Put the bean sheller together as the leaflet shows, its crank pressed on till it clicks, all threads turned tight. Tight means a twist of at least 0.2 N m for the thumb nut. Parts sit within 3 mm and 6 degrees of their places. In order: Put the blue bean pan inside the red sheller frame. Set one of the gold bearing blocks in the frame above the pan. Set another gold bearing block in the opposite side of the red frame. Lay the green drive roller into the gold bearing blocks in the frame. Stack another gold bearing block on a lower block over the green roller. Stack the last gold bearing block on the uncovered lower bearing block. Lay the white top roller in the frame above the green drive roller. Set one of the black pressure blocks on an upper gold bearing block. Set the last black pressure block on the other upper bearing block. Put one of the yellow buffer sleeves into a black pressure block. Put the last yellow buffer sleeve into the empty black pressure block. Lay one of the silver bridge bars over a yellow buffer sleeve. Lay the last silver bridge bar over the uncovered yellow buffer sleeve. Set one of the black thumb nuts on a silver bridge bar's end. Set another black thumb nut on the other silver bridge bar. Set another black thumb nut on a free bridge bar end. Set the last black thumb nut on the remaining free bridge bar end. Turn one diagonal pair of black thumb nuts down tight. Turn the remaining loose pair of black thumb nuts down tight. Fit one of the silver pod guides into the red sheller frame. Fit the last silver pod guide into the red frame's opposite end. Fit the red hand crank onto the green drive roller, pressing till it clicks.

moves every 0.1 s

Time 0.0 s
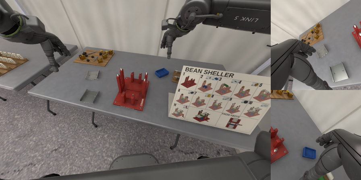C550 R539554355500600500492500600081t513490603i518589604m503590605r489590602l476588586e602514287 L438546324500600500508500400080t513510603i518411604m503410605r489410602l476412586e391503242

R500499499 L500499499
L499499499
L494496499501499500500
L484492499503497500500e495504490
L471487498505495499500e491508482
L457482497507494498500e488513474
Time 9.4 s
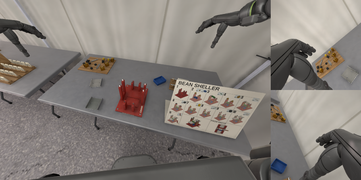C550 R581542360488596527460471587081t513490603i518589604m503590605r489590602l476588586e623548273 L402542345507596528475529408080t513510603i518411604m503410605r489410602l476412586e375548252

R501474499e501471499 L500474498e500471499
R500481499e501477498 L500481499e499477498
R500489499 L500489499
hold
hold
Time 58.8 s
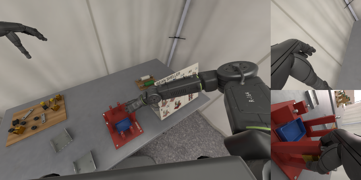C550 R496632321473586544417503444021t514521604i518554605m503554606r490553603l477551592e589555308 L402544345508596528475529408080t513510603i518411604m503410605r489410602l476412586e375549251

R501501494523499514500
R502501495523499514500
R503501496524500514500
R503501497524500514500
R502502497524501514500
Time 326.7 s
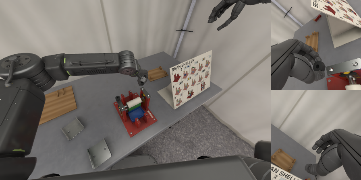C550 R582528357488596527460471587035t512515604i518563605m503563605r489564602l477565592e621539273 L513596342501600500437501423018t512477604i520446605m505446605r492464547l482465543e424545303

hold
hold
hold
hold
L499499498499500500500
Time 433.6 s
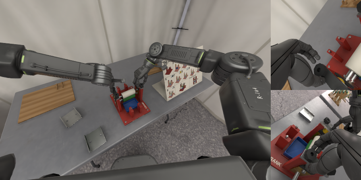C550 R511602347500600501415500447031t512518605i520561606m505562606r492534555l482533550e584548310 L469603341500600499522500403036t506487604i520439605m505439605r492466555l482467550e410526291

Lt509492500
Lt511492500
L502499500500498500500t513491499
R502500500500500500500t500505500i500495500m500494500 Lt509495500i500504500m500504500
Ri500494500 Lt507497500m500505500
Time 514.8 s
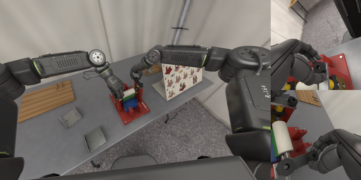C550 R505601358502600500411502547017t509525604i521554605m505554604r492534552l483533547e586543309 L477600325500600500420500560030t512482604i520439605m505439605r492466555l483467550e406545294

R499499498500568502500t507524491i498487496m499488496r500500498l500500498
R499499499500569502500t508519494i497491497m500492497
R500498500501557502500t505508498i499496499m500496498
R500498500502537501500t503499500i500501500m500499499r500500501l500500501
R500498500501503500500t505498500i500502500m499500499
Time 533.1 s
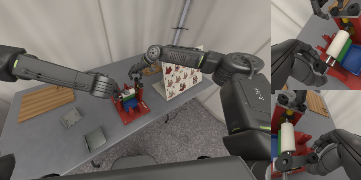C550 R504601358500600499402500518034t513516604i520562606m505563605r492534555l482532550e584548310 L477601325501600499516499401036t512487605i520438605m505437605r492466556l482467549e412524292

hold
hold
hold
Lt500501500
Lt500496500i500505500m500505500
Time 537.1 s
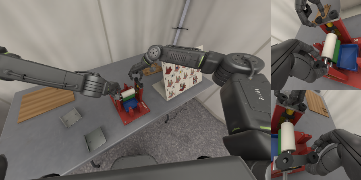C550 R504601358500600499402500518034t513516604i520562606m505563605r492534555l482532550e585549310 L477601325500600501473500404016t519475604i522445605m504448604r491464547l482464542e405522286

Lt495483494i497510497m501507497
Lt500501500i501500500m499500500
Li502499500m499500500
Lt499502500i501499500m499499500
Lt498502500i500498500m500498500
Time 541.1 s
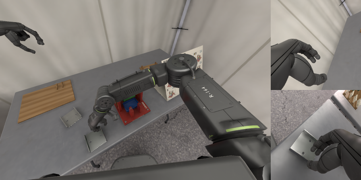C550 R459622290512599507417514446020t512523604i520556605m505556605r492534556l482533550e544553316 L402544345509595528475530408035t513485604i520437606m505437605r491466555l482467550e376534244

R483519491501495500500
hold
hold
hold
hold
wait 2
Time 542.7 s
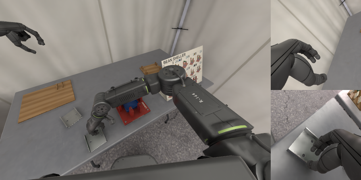C550 R455631289511599508418514444020t512523604i520556605m505556605r492534556l482533550e539563314 L403544345508595528475530408035t513485604i520437606m505437605r491466555l482467550e376534244

R500544499e503555487
R501535499e502546487
R502526499e502533489
R501515499
R501507499
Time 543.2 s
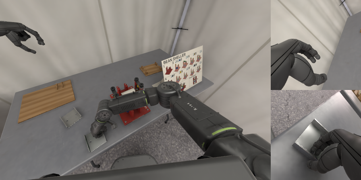C550 R455643289511599508418514444020t512523604i520556605m505556605r492534556l482533550e540580310 L403544345508595529475530408035t513485604i520437606m505437605r491466555l482467550e376534244

hold
Rt500503500i500498500m500498500
Rt500505500i500496500m500495500
Ri500495500
Rt500504500i500495500m500495500
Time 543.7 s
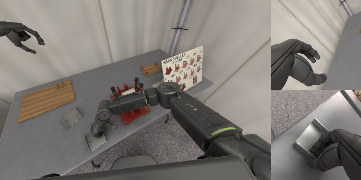C550 R455643289511599508418514444011t513528604i520552605m505552605r492534556l482533550e540580309 L403544345508595528475530408035t513485604i520437606m505437605r491466555l482467550e376534244

Rt500504500i500495500m500495500
Rt500504500i500495500m500495500
Rt500504500i500495500m500495500
Rt500504500i500495500m500495500
Rt500503500i500495500m500499500
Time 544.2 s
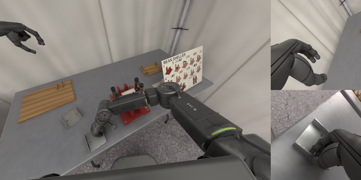C550 R455643289511599508418514444002t513531605i520546606m505546606r492534556l482533550e540580309 L403544345508595528475530408035t513485604i520437606m505437605r491466555l482467550e376534244

Rt501514495i499493497m500494497r500500499l500500499
Rt504528485i497488493m499488492r500500497l500500498
Rt506536476i495483489m499483488l501500498
Rt505534477i495483490m498484489l501500498
R501495499t505535478i495482491m498483490r500500498l501501498
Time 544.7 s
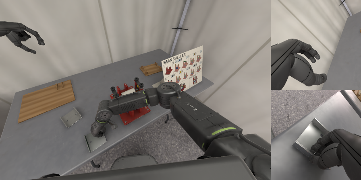C550 R455643289511599508418514444000t513534603i520544605m505544604r492533553l483533548e540580309 L403544345508595528475530408035t513485604i520437606m505437605r491466555l482467550e376534244

R501489499r500500498
R501478499r500500498l500500498
R501469500
R501461500t506534479i495481490r500500498l500500498
R501459499m498482488r500500498
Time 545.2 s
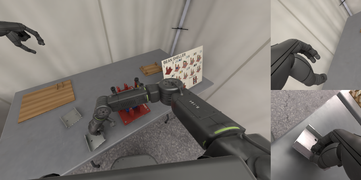C550 R455634289511599508418514444000t513536603i520545606m505546606r492533550l482533545e541576311 L403544345508595528475530408035t513485604i520437606m505437605r491466555l482467550e376534244

R501468499
Rt506531480i495479489m498480487r500501498l500501499
R501492499
hold
hold
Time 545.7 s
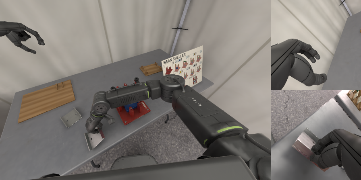C550 R455627289511599508418514444000t513536603i519546606m506546606r492534548l482534544e541572312 L403544345508595528475530408035t513485604i520437606m505437605r491466555l482467550e376534244

Rt505530481i495478488m498479486r499501499l500501499
R512493498499500502500
R533483498497501505500
R553474498495501508500e565494507
R566468497493502510500e581493503
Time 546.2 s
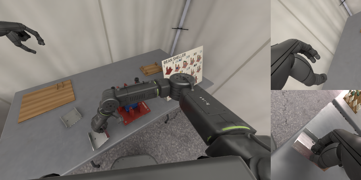C550 R465622289506600505417508444000t513536603i520546606m505546606r491535547l482535543e550572314 L403544345509595528475530408035t513485604i520437606m505437605r491466555l482467550e376534244

R571467498492502511500e587493495
R572466500492502511500
R571468508492502511500
R569471518491501512500
R564477532491501513500 L501499499
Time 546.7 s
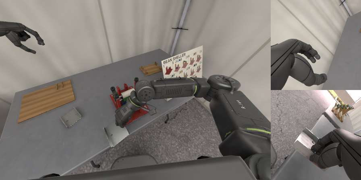C550 R489611290492600496416491446000t513536603i520546606m505546606r491535547l482535543e585569308 L403544345509595529475530408035t513485604i520437606m505437605r491466555l482467550e376535244

R557483545491502513500
R549489557492502513500
R541494564492502512500
R535499568493502512500t505530482m498479485r500501499e509507491
R532504568493502511500e498508499
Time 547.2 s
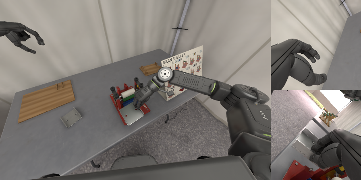C550 R509606314473595484419469451000t513536603i520546606m505546606r491536547l482535543e601572297 L402544345508595529475530408035t513485604i520437606m505437605r491466555l482467550e375534244

R526514558495502509500
R518528539496501506500
R509532519
R504524507
hold
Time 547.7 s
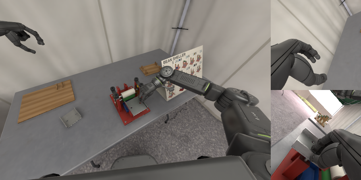C550 R514615326466592480421461454000t513536603i520546606m506546606r491536547l482535543e599577297 L402544345508595528475530408035t513485604i520437606m505437605r491466555l482467550e375534243

hold
hold
hold
R500499499500502501500
R500499500499503502500
R500500500499503502500
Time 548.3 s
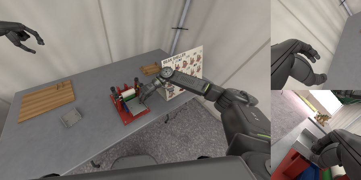C550 R514616327466592481420461455000t513536603i520546606m506546606r491536547l482535543e599577297 L402544345508595528475530408035t513485604i520437606m505437605r491466555l482467550e376534243

Rt506529483i494478488m498478485
R501504499
R501507499
R501511499
R501511499
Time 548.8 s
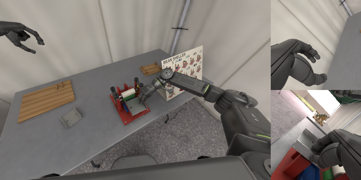C550 R514618327465591481420460456000t513536603i520546606m505546606r491536547l482535543e599579296 L402544345508595528475530408035t513485604i520437606m505437605r491466555l482467550e376534243

R501508499
R501504499
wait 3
R500500499t504523488i496483491m499483489
Rt501508497i498494498m500494497
Rt500499500i501500500m500501500
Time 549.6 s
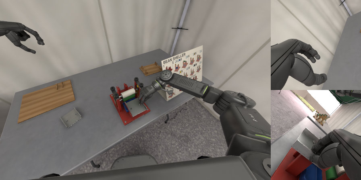C550 R514620327465591481420460456000t513535603i519546606m505546606r491536547l482535543e598580296 L402544345508595528475530408035t513485604i520437606m505437605r491466555l482467550e375534244

Rt501499500i501501500m500501500
Rt501498500i501501500m500501500
Rt500498500i500502499m500502499
R501499499t500494500i500506499m500505499r500499501l500499501
Rt500491500i499507499m500506499l500500502
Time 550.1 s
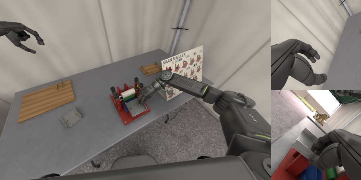C550 R514620327464591481420460456008t513530604i520551605m505551605r491535547l482535543e598580296 L402544345508595528475530408035t513485604i520437606m505437605r491466555l482467550e376534244

Rt500493501i499505500r500500504l500499503
Rt500497501i500501500m500502500r500499504l501498505
R501497499r500499506 L500502497500501501500t499498500i500503500m500502500
R501482500500501500500l500500502e504489502 L498518489500503501500t499495500i500506500m500504500
R504464501500502500500r500500504l500500501 L495536480500506500500m500504500
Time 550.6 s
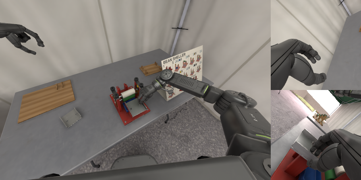C550 R514618327464591481420459457016t513525605i520554605m505554605r491534554l482533548e598579296 L402546344508596528473529408029t512482604i520441606m505439605r491466555l482467550e375535243

R512453504500508499500r500500502l500500501 L492552472500509500500t500496500i500505499m500504500
R521451508500514499500l501499502 L491558469500510500500t500497500i500503499m500504500
R529456512500520499500 L491560468500510500500t500497500i500503500m500501500
R534461514499523499500 L492560468500510500500t501485496i499508498m500506498r500500498l500500499
R536464515499524498500 L492561468499510500500t500499500i500499500m499500500r501500500l500501500
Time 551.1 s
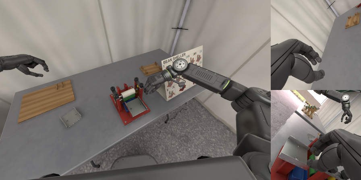C550 R523600331463592489411461475016t513525605i520554605m505554605r492534555l482533550e608570291 L398570332512595527462530413013t513472603i520448604m505445604r491466555l482467549e372550231

R536465516499524498500 L491561468499511500500t501488497i499504499m500507499r500500499l500500499
R536465516500524498500 L491561468499511500500t500506502i500496501m500499501r500500501l500500501
R536465516500524499500e523477475 L491561468500510500500
R536465516500525499500 L491560468500510500500
R536466516499525498500 L491560468500510501500
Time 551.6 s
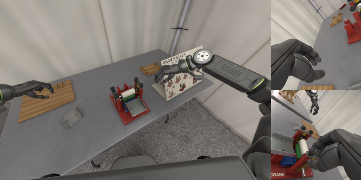C550 R536588338463593500407463503016t513525605i520554605m505554605r492534555l482533550e618561281 L395592321515595525451530418018t513476604i519445605m505445605r492466555l482467550e374561218

R535466516499525498500 L490561468500510501500e505508481
R535465516499524498500 L490561468500510501500e503501487
R535465516500524498500 L490561468500510500500e501496493
R535465516500525498500 L491557470499510500500e500496497
R535465516500525498500 L493541478e500498499
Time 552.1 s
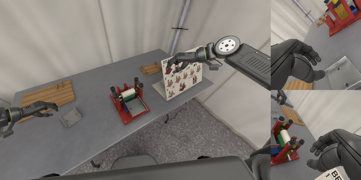C550 R551573346468594512414466538016t513525605i520554605m505554605r492534555l482533550e624555273 L391618308519596523439530427019t513477605i519445605m505445605r492466555l482467550e375562213

R535465516500525498500 L496523487500504501500e500500500
R535465516500524498500 Le500500500
R536466516500525498500
R535465516500525499500
R535465516500525498500
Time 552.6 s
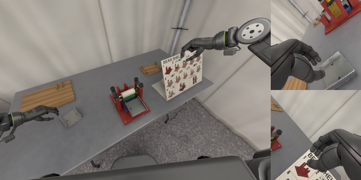C550 R565559353476595521431468565016t513525605i520554605m505554605r492534555l482533550e626550268 L390622306519596522437529428019t513477605i519445605m505445605r492466555l482467550e375562213

R535465516500525498500
R535465516500525498500
R535465516500525498500
R532467515500523498500
R523476511500517498500
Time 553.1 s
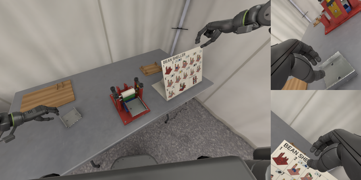C550 R578547359485595526453470583016t513525605i520553605m505554605r492534555l482533550e625547270 L390622306519596522437529428019t513477605i519445605m505445605r492466555l482467550e375562213

R513486506
hold
R502498499500501500500
hold
hold
R500498499e500495499 L500497499
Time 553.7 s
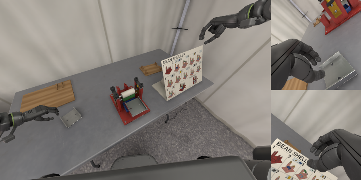C550 R581543360488596527460471587016t513525605i520553605m505554605r492534555l482533550e624546271 L390622306519596522437529428019t513477605i519445605m505445605r492466555l482467550e375562213

R500491499e500489500 L500491499e500491501
R500482499e500481500 L500482499e500481501
R500472499e500473500 L501472499e500472501
R500466499e499468501 L501466499e500468500
R500463499e499467502 L501463499e500468500
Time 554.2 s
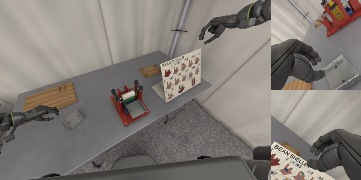C550 R581543361488596527460471587016t513525605i520553605m505554605r492534555l482533550e624546271 L390622306519596522437529428019t513477605i519445605m505445605r492466555l482467550e375562212

R500465499e499468502 L500464499e500468500
R500470499e500469500 L500469499e499469502
R501479499e501476498 L500479499e499474503
hold
hold
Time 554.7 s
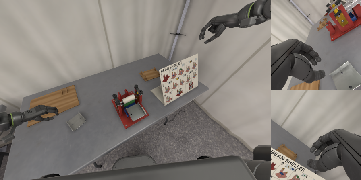C550 R581543361488596527460471587016t513525605i520553605m505554605r492534555l482533550e624545271 L390622306519596522437529428019t513477605i519445605m505445605r492466555l482467550e375562213

hold
hold
L481492509
L462486519
L445481528e490481543
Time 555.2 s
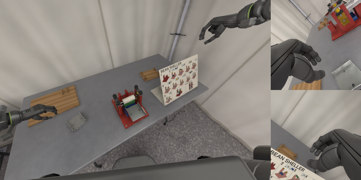C550 R581543361488596527460471587016t513525605i520553605m505554605r492534555l482533550e624545271 L385621308519596522437529428019t513477605i519445605m505445605r492466555l482467550e374561216

L440480532e491477552
L438480533e494476559
Re501500501 L441481532e499484561
Re501500501 L451491527e502495556
L468507518e504508543
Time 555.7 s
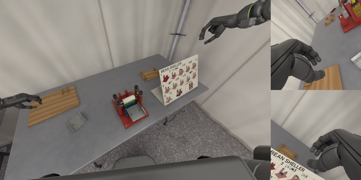C550 R581543360488596527460471587016t513525605i520553605m505554605r492534555l482533550e625545270 L362613321519596522437529428019t513477605i519445605m505445605r492466555l482467550e373553237

L497525502e502512514
L521535488e500509489
L530531482e499505478
L528524483500500500500e500503481
L523517486e499502487
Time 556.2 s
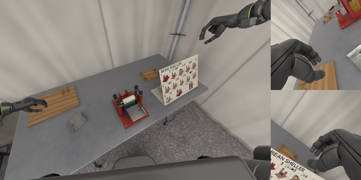C550 R581543360488596527460471587016t513525605i520553605m505554605r492534555l482533550e625545270 L366624319519596522437529428019t513477605i519445605m505445605r492466555l482467550e373556237

L520515489e500502490
L519514490e500501491
L518514490e500501491
R500499498 L516512490e500502493
L515511490e500502493
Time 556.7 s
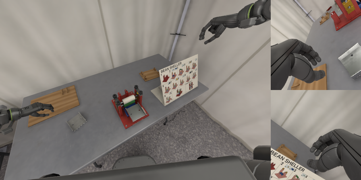C550 R581543360488596527460471587016t513525605i520553605m505554605r492534555l482533550e625545270 L373630315519596522437529428019t513477605i519445605m505445605r492466555l482467550e373557232

L515511491e501502495
L514511492
Re500499500 L514511492
L514510492e500503498
L514510491e501506491
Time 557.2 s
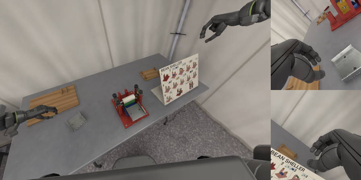C550 R581542360488596527460471587016t513525605i520553605m505554605r492534555l482533550e624544271 L378633312519596520436528428019t513477605i519445605m505445605r492466555l482467550e372556230

Re500499500 L521517486e502513485
L532527479e505526472
L533530476e506529469
L525522479e505521474
L511509486e503510484
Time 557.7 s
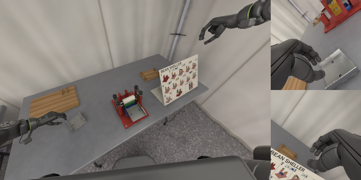C550 R581544360488596527460471587016t513525605i520553605m505554605r492534555l482533550e624546270 L389644307519596521437529428019t513477605i519445605m505445605r492466555l482467550e374565224

Le501504495
hold
hold
hold
L500516499500499500500e505520498
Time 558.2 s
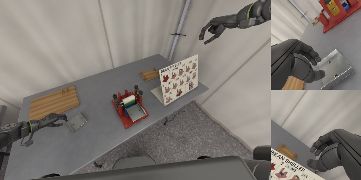C550 R581544360488596527460471587016t513525605i520553605m505554605r492534555l482533550e624546271 L390644306519596522437529428019t513477605i519445605m505445605r492466555l482467550e374566222

L501532499500498500500e511540496
L502543499e516553496
L503542500e517549499
L502534500e514536502
L502525499e510524504
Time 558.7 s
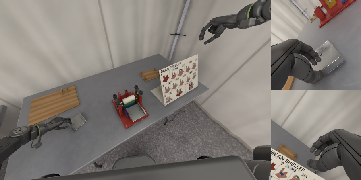C550 R581543360488596527460471587016t513525605i520553605m505554605r492534555l482533550e624546271 L390658306519596522438529427019t513477605i519445605m505445605r492466555l482467550e379582221

L501515499e506513503
Le502506503
hold
Lt500497500i500501500m500502500
Lt500495500i500503500m500504500
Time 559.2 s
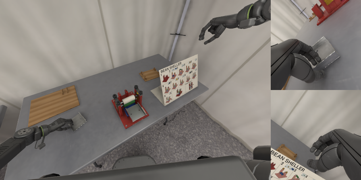C550 R581544360488596527460471587016t513525605i520553605m505554605r492534555l482533550e624546271 L390662306519596522438529427018t513476605i519445605m505445605r492466555l482467550e380585222

Lt500495500
Lt500495500i500504500m500504500
Lt500495500i500504500m500504500
Lm500504500
Lt500495500i500504500m500504500
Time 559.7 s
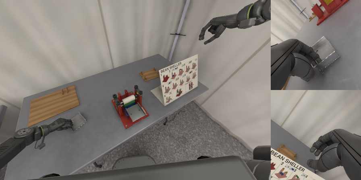C550 R581544360488596527460471587016t513525605i520553605m505554605r492534555l482533550e624546271 L390662306519596522438529427006t513469605i519450605m505451605r492466555l482467550e380585222

Lt500500499i500504500m500504500
Li500504500m500505500
Lt499501500i500504500m500499500
Li500505500m500499500
Lt500493498i500502499m500504498
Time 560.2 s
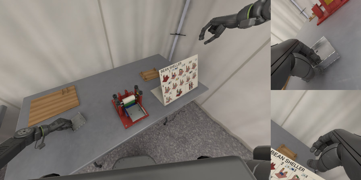C550 R581544360488596527460471587016t513525605i520553605m505554605r492534555l482533550e624546271 L390662306519596522438529427003t513470605i520455606m505453605r492466555l482467550e380585222

Lt503478490i498509495m499512494r500500498l500500498
Lt505466480i496515491m498517490l501500498
Lt506466478i496517490m498517489r500500497
L500494499t505467480m498518489l501500498
L501488499i496518491r500500498
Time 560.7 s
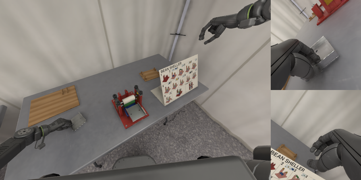C550 R581544360488596527460471587016t513525605i520553605m505554605r492534555l482533550e624546271 L390662306519596522438529427000t513465603i519455605m505455605r492466553l483467548e380585222

L501478499t506469481m498519489r500500498l500500498e495487494
L501469500t506468480i497519490r500500498l500500498e494483491
L500460499e493479489
L500457499m498518488r500500498l500500498
L500467499
